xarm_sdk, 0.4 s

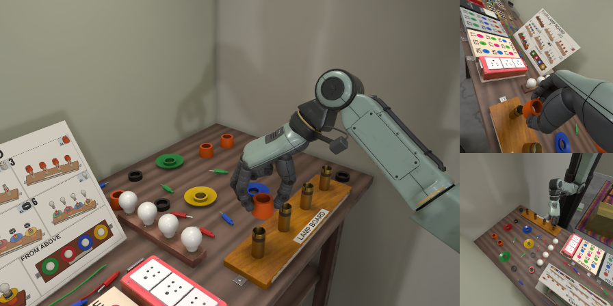R 438 -109 999, 0 -1 -100, 96 27 -1, 37, tips 20 28 148, 31 84 150, 8 85 150, -13 51 68. Base. Camera 304 496 1447, 28 -83 -48, -94 -33 1
arm.set_servo_cartesian([437.8, -109.0, 998.8, -179.7, 0.4, 105.6])
arm.set_gripper_position(271)
arm.move_thumb(19.6, 28.4, 148.3)
arm.move_index(31.4, 83.6, 150.0)
arm.move_middle(8.3, 84.9, 149.8)
arm.move_ring(-13.4, 51.5, 67.7)
base.move(0.0, 0.0, 0.0)

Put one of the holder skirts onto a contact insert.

arm.set_servo_cartesian([439.0, -90.9, 974.7, -179.9, -0.1, 108.5])
arm.set_gripper_position(163)
arm.move_thumb(21.0, 42.9, 145.2)
arm.move_index(30.1, 74.7, 148.0)
arm.move_middle(8.1, 78.7, 148.2)
arm.move_ring(-13.4, 50.7, 68.1)
base.move(-0.1, 0.0, 0.0)
